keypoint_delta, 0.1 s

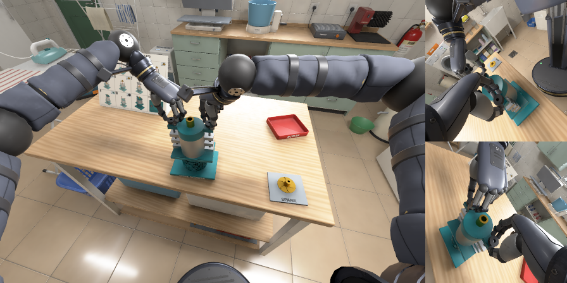R -10 346 397, -1 100 -1, -40 0 92, 24, tips 15 27 124, 24 65 125, 7 66 125, -10 40 66, -21 39 59. L -134 345 413, 1 100 -1, -93 1 37, 24, tips 16 -27 124, 24 -65 126, 6 -65 125, -10 -40 66, -22 -39 59. Base. Head -6 48. Camera 586, 0 74 67, 100 0 0

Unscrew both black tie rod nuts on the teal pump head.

R498500499487501504518500502t500499500i500495500m500495500r500500500l500500500 L499500500520500502479501499t499501500i500506500m500505500r500500500l500500500 B500500500
